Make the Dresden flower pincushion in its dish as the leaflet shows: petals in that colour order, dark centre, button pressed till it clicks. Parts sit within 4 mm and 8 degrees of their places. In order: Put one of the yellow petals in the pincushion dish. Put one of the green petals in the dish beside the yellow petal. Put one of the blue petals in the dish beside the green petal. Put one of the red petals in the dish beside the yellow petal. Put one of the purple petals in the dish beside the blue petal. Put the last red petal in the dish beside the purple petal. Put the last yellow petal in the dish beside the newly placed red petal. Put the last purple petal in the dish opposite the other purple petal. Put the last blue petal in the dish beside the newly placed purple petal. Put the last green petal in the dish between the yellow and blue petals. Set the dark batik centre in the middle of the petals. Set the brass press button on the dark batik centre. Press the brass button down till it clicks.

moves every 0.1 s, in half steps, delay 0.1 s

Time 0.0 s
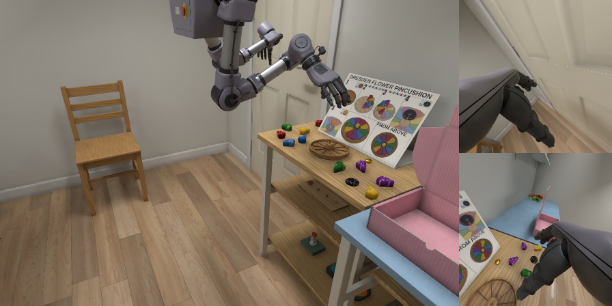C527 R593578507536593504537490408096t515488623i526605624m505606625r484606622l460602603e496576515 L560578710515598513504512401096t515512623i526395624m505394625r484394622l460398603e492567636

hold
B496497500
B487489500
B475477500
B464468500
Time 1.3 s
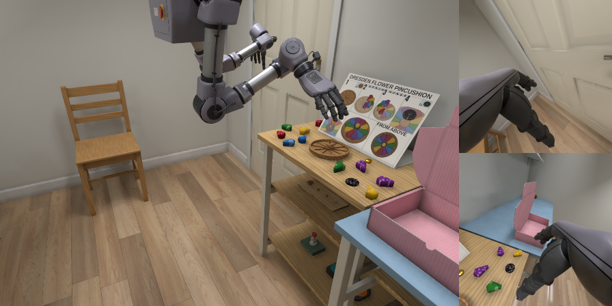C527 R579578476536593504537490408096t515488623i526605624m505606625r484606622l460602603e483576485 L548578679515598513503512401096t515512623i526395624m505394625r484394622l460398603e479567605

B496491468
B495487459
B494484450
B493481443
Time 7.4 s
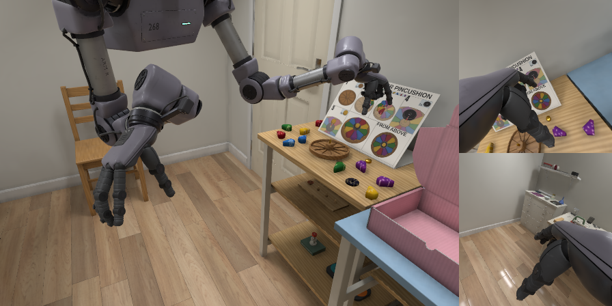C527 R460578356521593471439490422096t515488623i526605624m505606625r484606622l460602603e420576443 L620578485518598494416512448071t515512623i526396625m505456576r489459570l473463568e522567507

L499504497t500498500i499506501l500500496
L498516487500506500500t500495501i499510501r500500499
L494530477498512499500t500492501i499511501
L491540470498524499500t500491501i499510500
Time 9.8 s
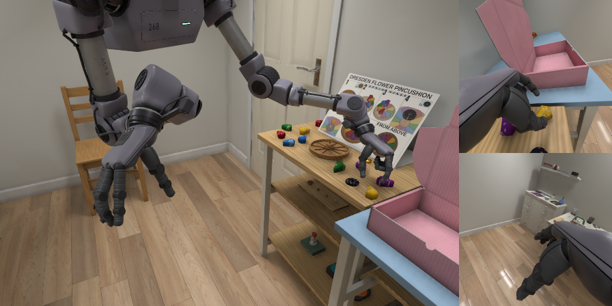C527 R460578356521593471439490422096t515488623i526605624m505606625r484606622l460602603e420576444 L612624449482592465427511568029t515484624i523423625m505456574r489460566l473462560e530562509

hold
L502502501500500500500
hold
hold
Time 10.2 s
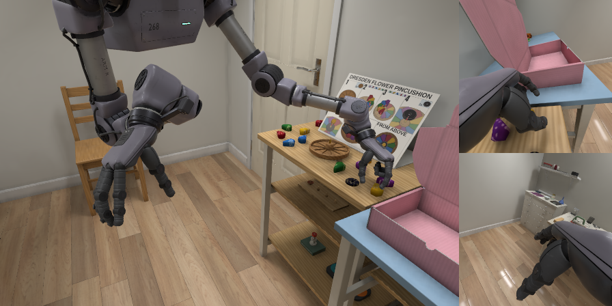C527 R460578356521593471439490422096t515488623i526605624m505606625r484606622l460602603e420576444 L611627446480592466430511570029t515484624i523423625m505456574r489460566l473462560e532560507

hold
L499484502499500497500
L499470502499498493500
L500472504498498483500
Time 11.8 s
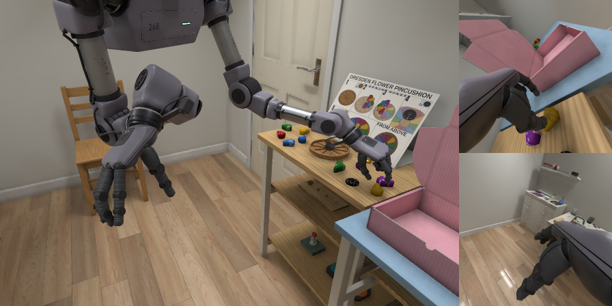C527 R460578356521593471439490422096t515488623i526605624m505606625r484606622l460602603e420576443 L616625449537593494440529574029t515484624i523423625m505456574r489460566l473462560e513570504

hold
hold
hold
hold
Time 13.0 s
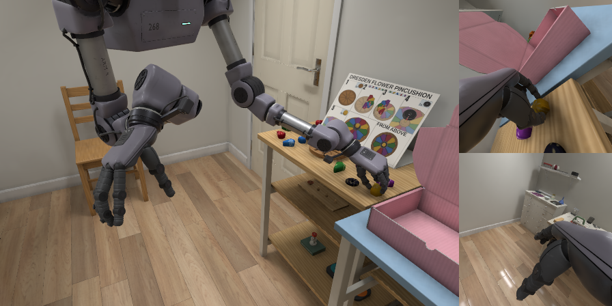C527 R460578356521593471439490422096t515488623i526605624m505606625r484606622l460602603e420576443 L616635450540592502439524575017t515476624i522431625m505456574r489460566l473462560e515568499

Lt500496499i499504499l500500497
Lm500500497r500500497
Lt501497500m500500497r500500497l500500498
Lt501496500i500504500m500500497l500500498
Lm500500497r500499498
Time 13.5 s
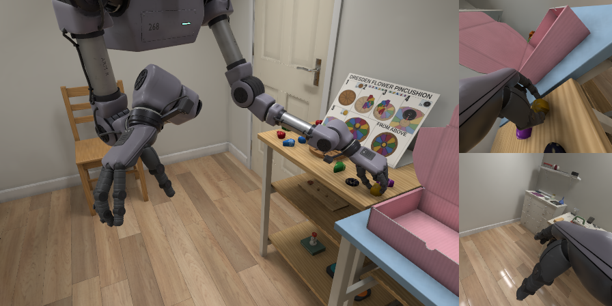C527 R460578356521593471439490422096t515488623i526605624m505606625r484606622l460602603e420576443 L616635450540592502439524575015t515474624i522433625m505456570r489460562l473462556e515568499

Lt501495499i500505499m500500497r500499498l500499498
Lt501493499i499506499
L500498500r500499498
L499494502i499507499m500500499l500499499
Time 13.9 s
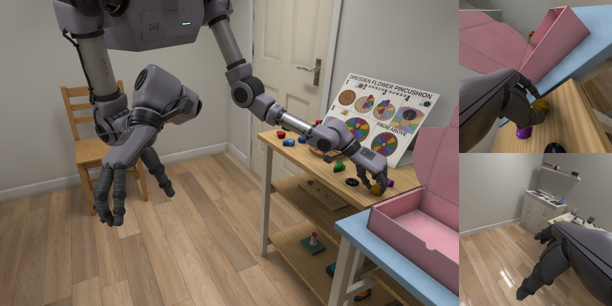C527 R460578356521593471439490422096t515488623i526605624m505606625r484606622l460602603e420576443 L616634450540592502439524575014t515474624i522433626m505456566r488459559l473461554e515568499

L500482509502498501500t501492498i499508498
L501470521502494501500l500499499
L501466537500482500500t501491498i499509497m500499499r500500499
L501470550500468500500t502491498l500500499
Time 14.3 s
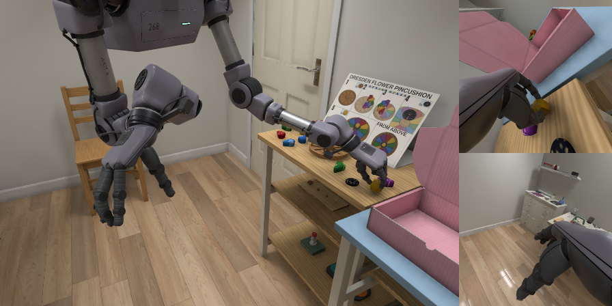C527 R460578356521593471439490422096t515488623i526605624m505606625r484606622l460602603e420576443 L616630453539592504437524574013t514473624i522434626m505456565r488458558l472460553e513569501

L499476554500460500500t502490498m500500499l500500499
L501478550501458498500t502489498i499510498m500500499
L502482548501458498500t502488497i499511497m500500498r500499499l500499499
L499486549500458500500t502488497i499512496
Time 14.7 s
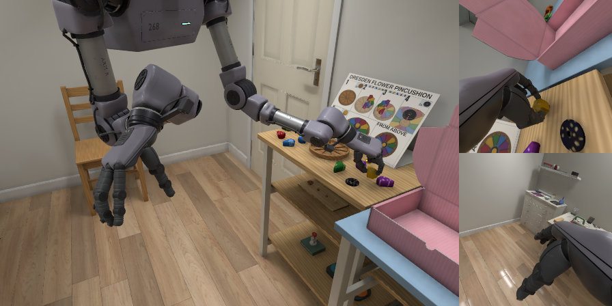C527 R460578356521593471439490422096t515488623i526605624m505606625r484606622l460602603e420576443 L616625464537592515419524554013t514473624i522433626m505455564r488458557l472460552e509572505

L500488552500458500500
L501490550500460500500
L502492553500458500500t503488497i499512497
L501494550500460500500
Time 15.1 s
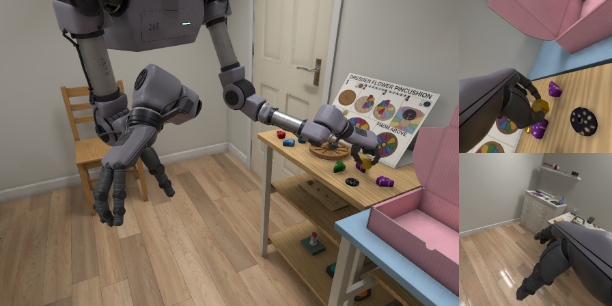C527 R460578356521593471439490422096t515488623i526605624m505606625r484606622l460602603e420576443 L616623475531592524407524528013t514473624i522434625m505455563r488457556l472459551e508572507

L500496552500460500500
L502496553502458501500
L502498553502458501500
L503498551501458498500
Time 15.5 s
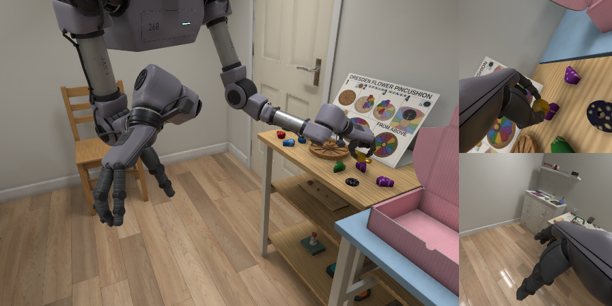C527 R460578356521593471439490422096t515488623i526605624m505606625r484606622l460602603e420576443 L616622486522592532403524500013t515473624i522434626m505455563r488457556l472459551e509572508

L502500553500460500500
L501500555502458501500
L503500554502458501500
L502502553502460501500
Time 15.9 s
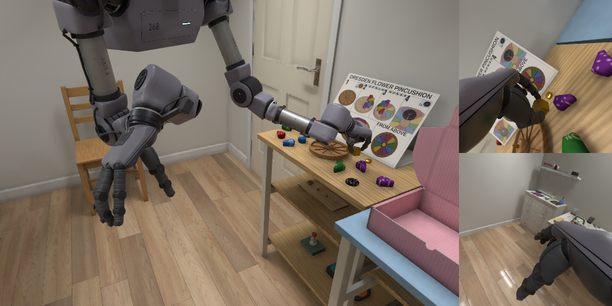C527 R460578356521593471439490422096t515488623i526605624m505606625r484606622l460602603e420576443 L616622497512592537407524472013t515473624i522434626m505455563r488457556l472459551e514570508

L502502553500460500500
L501502555500458500500
L502502553500458500500
L503502556502458501500
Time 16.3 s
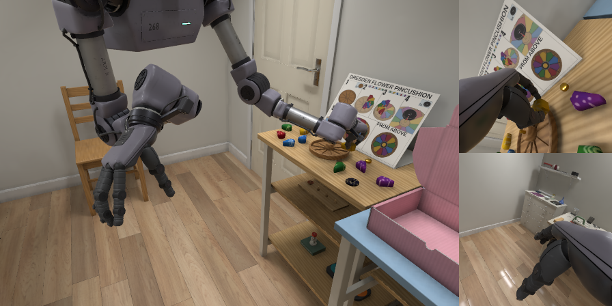C527 R460578356521593471439490422096t515488623i526605624m505606625r484606622l460602603e420576443 L616623508501592539419524446013t515473624i522434626m505455563r488457556l472459551e520567507

L502502557502460501500
L502500557502462501500
L500502556500470500500
L503502547500482500500
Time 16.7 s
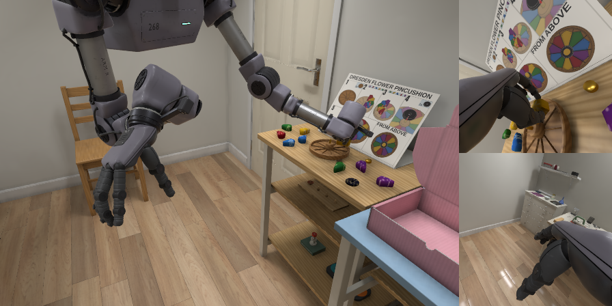C527 R460578356521593471439490422096t515488623i526605624m505606625r484606622l460602603e420576443 L616623520490592539437524426013t515473624i522434626m505455563r488457556l472459551e529563507

L500502530
L501500512
hold
L498502499
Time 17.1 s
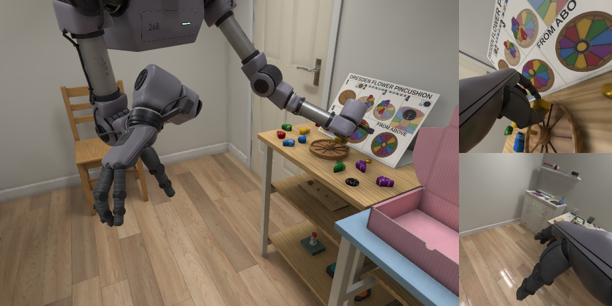C527 R460578356521593471439490422096t515488623i526605624m505606625r484606622l460602603e420576443 L616623525488592538441524423013t515473624i522434626m505455563r488457556l472459551e532561510

hold
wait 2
L501510498500492500500
L502518496500488500500
L505522496500490500500
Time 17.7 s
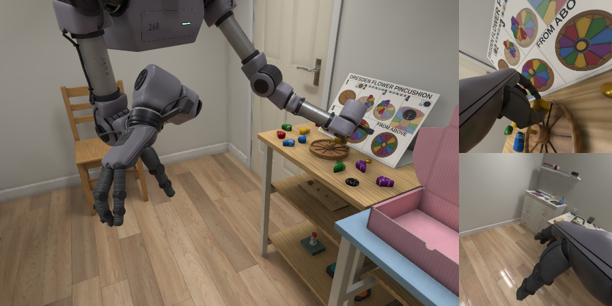C527 R460578356521593471439490422096t515488623i526605624m505606625r484606622l460602603e420576443 L616624525487592538442524422013t515473624i522434626m505455563r488457556l472459551e532561509

L501524498
L500524500
L500522500t502491498i499509497
L502514501t501497499i500503499
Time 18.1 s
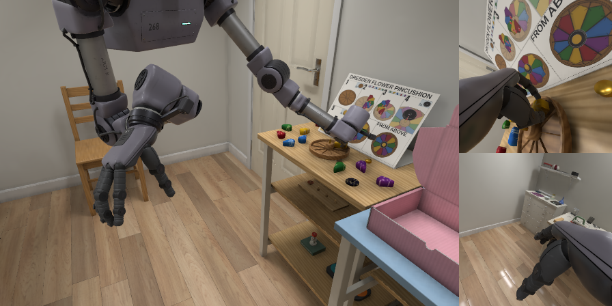C527 R460578356521593471439490422096t515488623i526605624m505606625r484606622l460602603e420576443 L616629524486592537446524420013t515473624i522434626m505455563r488457556l472459551e537556504

L500508500t500501500i500499500
hold
Li500499500
Lt500501500
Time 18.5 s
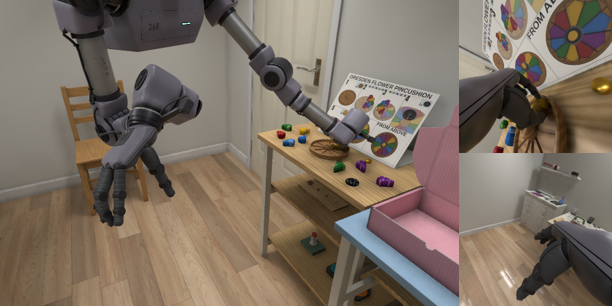C527 R460578356521593471439490422096t515488623i526605624m505606625r484606622l460602603e420576443 L616631524486592537446524420016t515474624i522432626m505455563r488457556l472459551e539554503

Lt500503500i500497500
Lt500505500i500495500
Lt500504500i500497500m500500502r500501501l500501501
L500498500t500502500m500501506r500501505l500501504
L498484504m500502507r500503507l500501504
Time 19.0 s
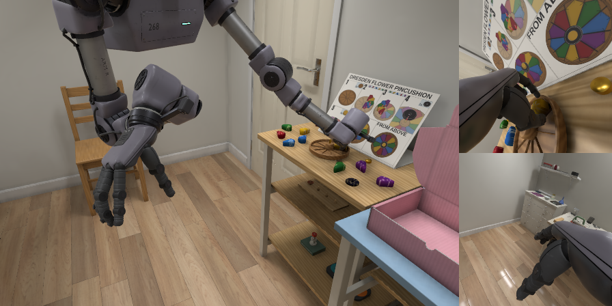C527 R460578356521593471439490422096t515488623i526605624m505606625r484606622l460602603e420576443 L616631524486592537446524420022t515479624i523428626m505455564r488457557l472460552e539554503

L495468509t500501500i500499500m500501507r500502507l500501505
L482458526500504500500t500505500i500496500m500500505l500501504
L470454541500510500500m500499504r500500503l500501503
L454456557500516500500l500501502
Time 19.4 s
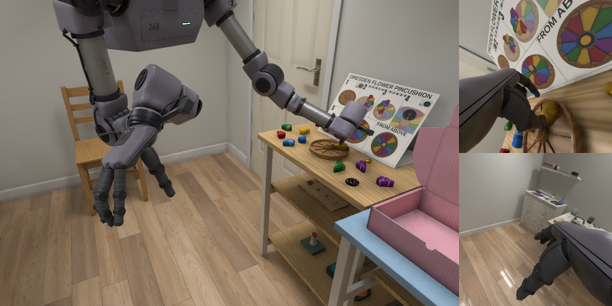C527 R460578355521593471439490422096t515488623i526605624m505606625r484606622l460602603e420576443 L614624528487592537444524421026t514482624i523425626m505457572r489460565l473461558e533561509

L447454571498520499500i500499500m500500501
L438458585498524499500
L433466589498526499500
L434478587500526500500
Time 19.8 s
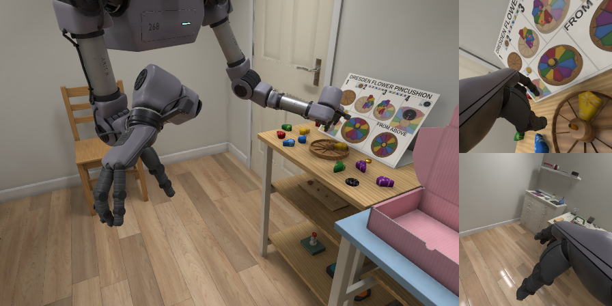C527 R460578356521593471439490422096t515488623i526605624m505606625r484606622l460602603e420576443 L603616543493592538433524430029t514484624i523424626m505456574r489460566l473462559e515570532

L433488589500526500500
L432500591498526499500
L431514593498526499500
L433528589497526501500
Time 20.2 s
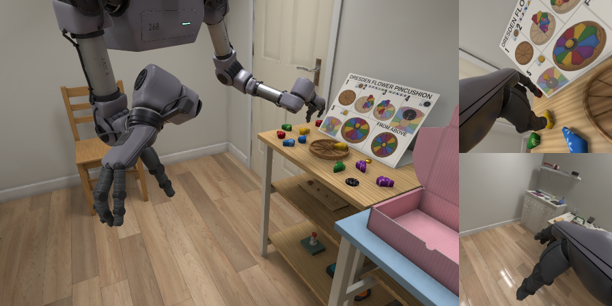C527 R460578356521593471439490422096t515488623i526605624m505606625r484606622l460602603e419576443 L590614561501593538421524443029t514484624i523424626m505457574r489460566l473462559e499564563

L436538584499524502500
L438544580500524500500
L442546576498522499500
L454542562498518499500
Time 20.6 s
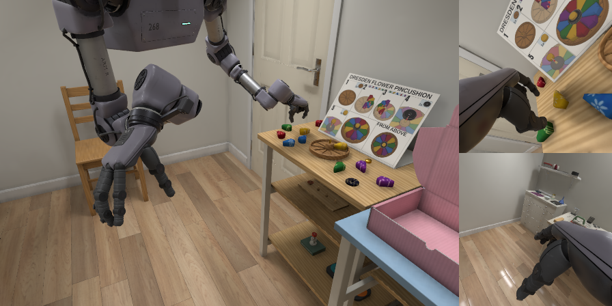C527 R460578356521593471439490422096t515488623i526605624m505606625r484606622l460602603e420576443 L577622578507593537412524458029t514484624i523424626m505457574r489460566l473462559e489547585

L466532548
L479522527500504500500
L492510511
hold
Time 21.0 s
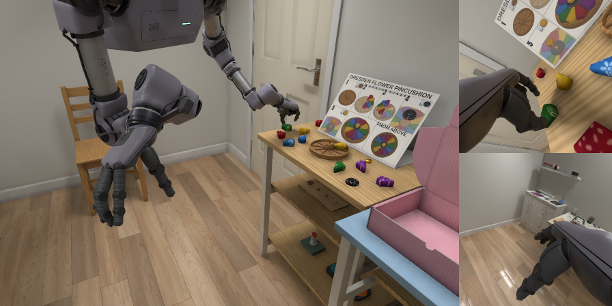C527 R460578356521593471439490422096t515488623i526605624m505606625r484606622l460602603e420576443 L571628587510593536410524464029t514484624i523424626m505457574r489460566l473462559e485540591

hold
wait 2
L501512498
L499526497500498500500t501498500i500502500
L499534497t501494500i500505500
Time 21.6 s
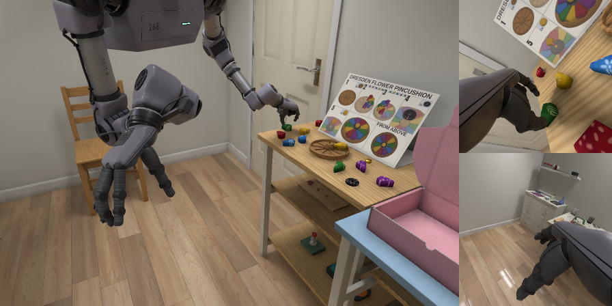C527 R460578356521593471439490422096t515488623i526605624m505606625r484606622l460602603e420576443 L571629587510593536410524464029t514484624i523424626m505457574r489460566l473462559e484541590

L498532499t500491500i499509500
L500520500t500489500i499510500
L500508500t500497499i500504499
Lt501494499i500507498m500500498r500500498l500500498
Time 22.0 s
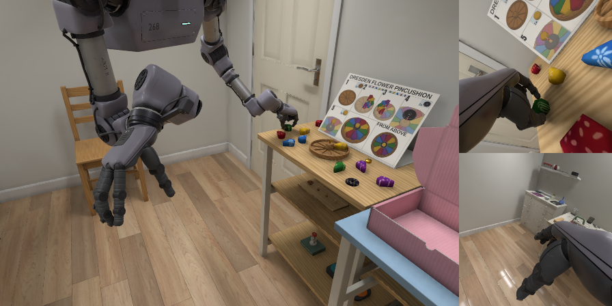C527 R460578356521593471439490422096t515488623i526605624m505606625r484606622l460602603e420576443 L571635587509593536410524463016t515475624i522432626m505457574r489460566l473462559e483547585

Lt501491498i499509497m500500497r500500497
Lm500500497r500500497l500500497
Lt501490498i499509498m500500497r500500497
Lm500500497r500500497l500500498
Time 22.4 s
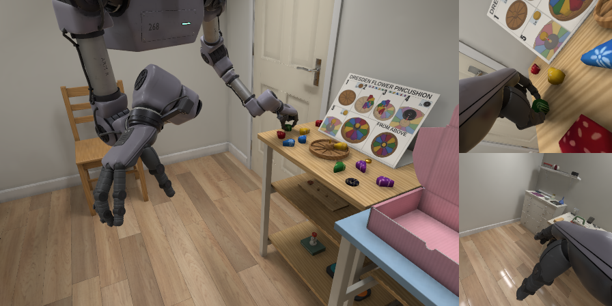C527 R460578356521593471439490422096t515488623i526605624m505606625r484606622l460602603e420576443 L571635586510593536410524463014t514474624i522434625m505456571r489460563l473462557e483547585

Lt502490498i499510498m500500497r500500497l500500498
Lt502489497i499511497m500500497r500500497l500500498
Lt502488497m500500497r500499497l500499498
Li499511497m500500497l500499498
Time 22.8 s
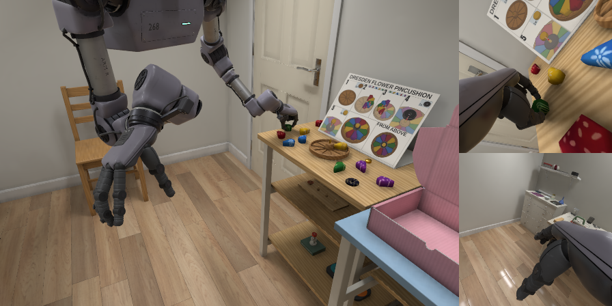C527 R460578356521593471439490422096t515488623i526605624m505606625r484606622l460602603e420576443 L571635586510593536410524463014t514474624i522434625m505456567r489460559l473462554e483547585

L499498502
L500494500m500499498r500499498l500499498
L498482490
L497474476
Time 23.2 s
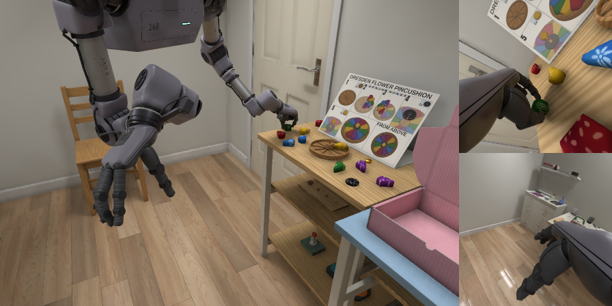C527 R460578356521593471439490422096t515488623i526605624m505606625r484606622l460602603e420576443 L571634587510593536410524463014t514474624i522434625m505456564r488458557l473461552e483547586

L493470449
L492472421500502500500
L489476400
L487478392500502500500
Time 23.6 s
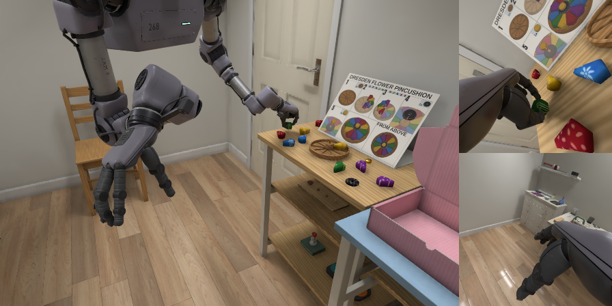C527 R460578356521593471439490422096t515488623i526605624m505606625r484606622l460602603e420576443 L570629577510593536410524463014t514474624i522434625m505455563r488458556l472461551e481548585

L489478388500502500500
L491478387
L497480385500502500500
L503482386499504502500
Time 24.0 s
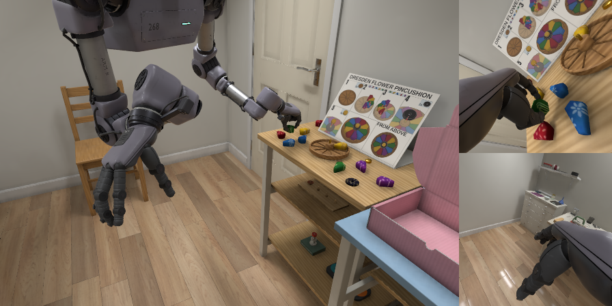C527 R460578356521593471439490422096t515488623i526605624m505606625r484606622l460602603e420576444 L567624555510593536410524465014t514474624i522434625m505455563r488458556l472461551e473560570

L512486391
L524488390500504500500
L539492396t503488498m500500499r500499500l500499500
L554496406
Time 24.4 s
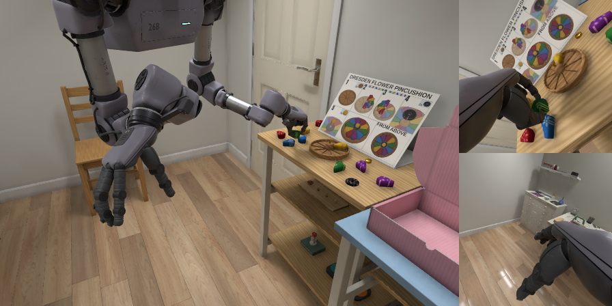C527 R460578356521593471439489422096t515488623i526605624m505606625r484606622l460602603e420576444 L569621532511593536409523467014t514474624i522434625m505455563r488458556l472461551e471572547

L576502425498502499500
L594506445498504499500
L606508474
L612508493500502500500
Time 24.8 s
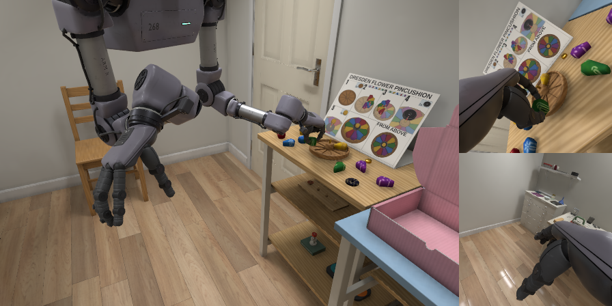C527 R460578355521593471439490422096t515488623i526605624m505606625r484606622l460602603e420576444 L583621515511593535408523468014t515474625i522434626m505455563r488457556l472460551e483576529

L606508508500502500500
L595508516
L575508517498502499500
L552506514
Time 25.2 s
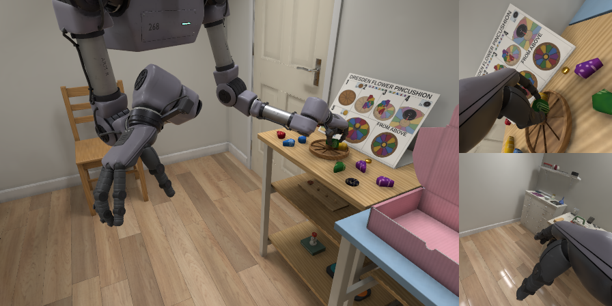C527 R460578356521593471439490422096t515488623i526605624m505606625r484606622l460602603e420576443 L605623516511593536408523469014t515474625i522434626m505455563r488457556l472460551e503574526

L525504509
hold
hold
L498500499
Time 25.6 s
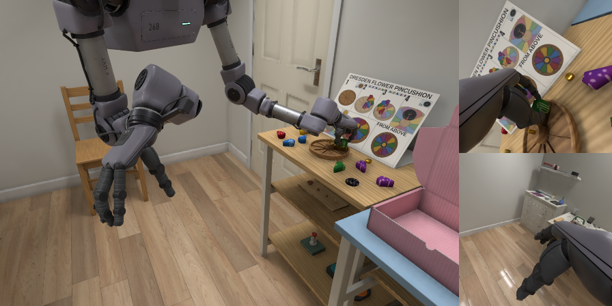C527 R460578356521593471439490422096t515488623i526605624m505606625r484606622l460602603e420576443 L612623517512593535408523470014t515474625i522434626m505455563r488457556l472460551e509573525

hold
hold
L501508498500496500500
L502518496500494500500
L500524496
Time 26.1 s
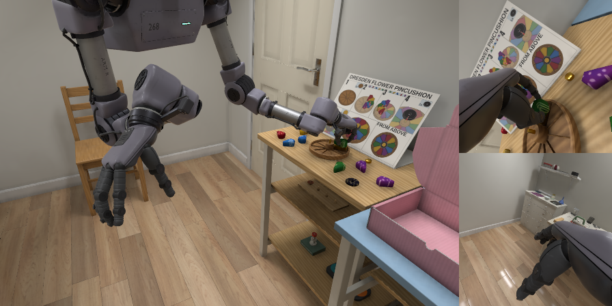C527 R460578356521593471439490422096t515488623i526605624m505606625r484606622l460602603e420576443 L612624517512593535408523469014t515474625i522434626m505455562r488457556l472460551e509573525

L498526499502498501500
L499524502
L502520501t502491498i499509498
L500514500t501497499i500503499
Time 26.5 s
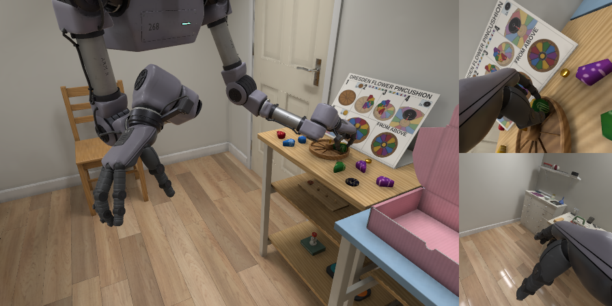C527 R460578356521593471439490422096t515488623i526605624m505606625r484606622l460602603e420576443 L612629517511593536409523467014t515474625i522434626m505455562r488457556l472460551e510573522

L500508500t500501500i500500499
Li500499500
hold
Lt500501500i500499500
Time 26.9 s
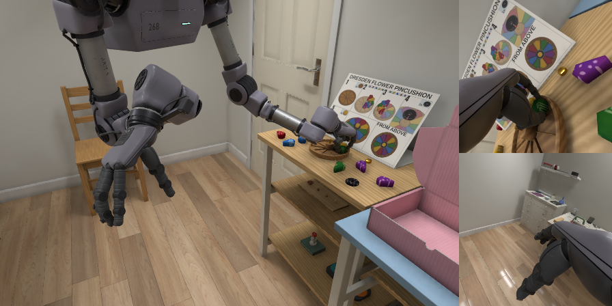C527 R460578356521593471439490422096t515488623i526605624m505606625r484606622l460602603e420576443 L612631517511593536409523467016t514475625i522432625m505455562r488457556l472460551e511572522

Lt500503500i500497500
Lt500505500i500496500
Lt500504500i500497500m500501503r500501502l500501502
L499496502t500501500i500499500m500501506r500502506l501502505
